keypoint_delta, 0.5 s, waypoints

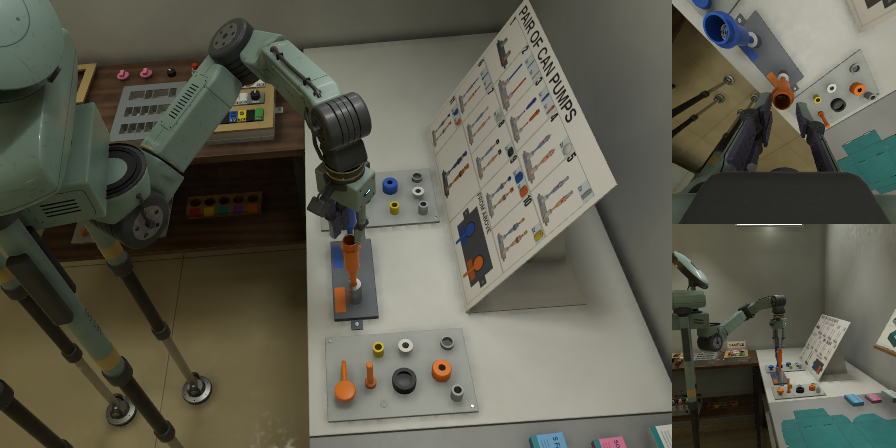R -33 812 667, 0 100 0, 79 0 -61, 31. Base. Camera 1053, -5 77 64, 100 7 0

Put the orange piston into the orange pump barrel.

R508511436501500500501500500
